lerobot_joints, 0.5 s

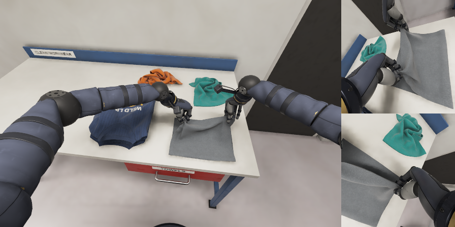R joints 73 35 -87 72 68 -68 42, 618 -212 903, -37 1 -93, 93 -2 -37, 0, tips 12 37 125, 21 51 126, 4 51 126, -13 47 122, -28 49 109. L joints 74 20 -97 70 90 -39 -6, 598 -7 892, -11 -4 -99, -57 82 3, 0, tips 16 -43 123, 22 -59 126, 4 -56 125, -12 -50 122, -27 -53 110. Torso joints 764. Base. Head 6 49. Camera 128 7 1473, 66 7 -75, 10 -100 0
{"right_j1.pos": 73.3, "right_j2.pos": 34.8, "right_j3.pos": -87.3, "right_j4.pos": 72.1, "right_j5.pos": 68.5, "right_j6.pos": -67.9, "right_j7.pos": 42.3, "right_grip.pos": 0, "right_thumb_x.pos": 12.3, "right_thumb_y.pos": 37.3, "right_thumb_z.pos": 124.8, "right_index_x.pos": 21.3, "right_index_y.pos": 50.7, "right_index_z.pos": 125.7, "right_middle_x.pos": 4.2, "right_middle_y.pos": 50.5, "right_middle_z.pos": 125.8, "right_ring_x.pos": -12.8, "right_ring_y.pos": 47.3, "right_ring_z.pos": 121.9, "right_little_x.pos": -27.6, "right_little_y.pos": 48.9, "right_little_z.pos": 109.1, "left_j1.pos": 74.4, "left_j2.pos": 19.9, "left_j3.pos": -96.8, "left_j4.pos": 70.2, "left_j5.pos": 90.1, "left_j6.pos": -39.0, "left_j7.pos": -6.3, "left_grip.pos": 0, "left_thumb_x.pos": 16.0, "left_thumb_y.pos": -42.9, "left_thumb_z.pos": 122.6, "left_index_x.pos": 22.4, "left_index_y.pos": -59.1, "left_index_z.pos": 126.5, "left_middle_x.pos": 3.7, "left_middle_y.pos": -55.7, "left_middle_z.pos": 125.3, "left_ring_x.pos": -12.3, "left_ring_y.pos": -50.2, "left_ring_z.pos": 121.6, "left_little_x.pos": -27.4, "left_little_y.pos": -52.5, "left_little_z.pos": 109.6, "t1.pos": 764.2, "forward.pos": 0.0, "left.pos": 0.0, "turn_left.pos": 0.0, "pan.pos": 5.7, "tilt.pos": 48.7}

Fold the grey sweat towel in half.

{"right_j1.pos": 70.4, "right_j2.pos": 25.4, "right_j3.pos": -86.2, "right_j4.pos": 52.0, "right_j5.pos": 73.0, "right_j6.pos": -66.5, "right_j7.pos": 30.5, "right_grip.pos": 0, "right_thumb_x.pos": 17.7, "right_thumb_y.pos": 66.0, "right_thumb_z.pos": 112.4, "right_index_x.pos": 19.2, "right_index_y.pos": 33.6, "right_index_z.pos": 117.9, "right_middle_x.pos": 4.8, "right_middle_y.pos": 43.3, "right_middle_z.pos": 121.9, "right_ring_x.pos": -12.8, "right_ring_y.pos": 48.1, "right_ring_z.pos": 121.9, "right_little_x.pos": -27.5, "right_little_y.pos": 48.8, "right_little_z.pos": 109.1, "left_j1.pos": 70.7, "left_j2.pos": 14.2, "left_j3.pos": -96.0, "left_j4.pos": 57.2, "left_j5.pos": 96.3, "left_j6.pos": -39.0, "left_j7.pos": -15.7, "left_grip.pos": 0, "left_thumb_x.pos": 17.5, "left_thumb_y.pos": -58.0, "left_thumb_z.pos": 116.2, "left_index_x.pos": 19.8, "left_index_y.pos": -44.7, "left_index_z.pos": 120.7, "left_middle_x.pos": 4.4, "left_middle_y.pos": -50.1, "left_middle_z.pos": 122.7, "left_ring_x.pos": -12.3, "left_ring_y.pos": -50.4, "left_ring_z.pos": 121.6, "left_little_x.pos": -27.3, "left_little_y.pos": -52.9, "left_little_z.pos": 109.6, "t1.pos": 764.3, "forward.pos": -0.1, "left.pos": 0.0, "turn_left.pos": 0.0, "pan.pos": 5.6, "tilt.pos": 48.7}
